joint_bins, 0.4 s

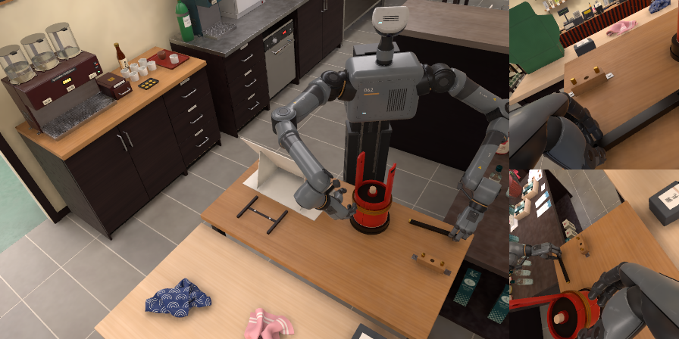R joints 73 61 -66 69 133 -94 30, 555 -197 307, -82 45 -35, 54 40 -74, 43, tips 17 17 123, 26 76 125, 6 77 125, -13 40 67. L joints 14 63 -43 106 65 -35 6, 511 236 20, -11 -18 -98, -86 51 0, 10, tips 17 -32 123, 25 -59 124, 6 -59 124, -13 -40 62. Torso joints 778. Base. Camera 1499 -365 1361, -73 -11 -68, -4 99 -12

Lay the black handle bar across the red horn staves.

128 128 128 128 128 128 128 114 128 128 128 128 128 128 128 128 128 128 128 128 128 135 133 139 129 123 134 0 128 128 128 128 128 128 128 128 128 128 128 125 128 128 128 128
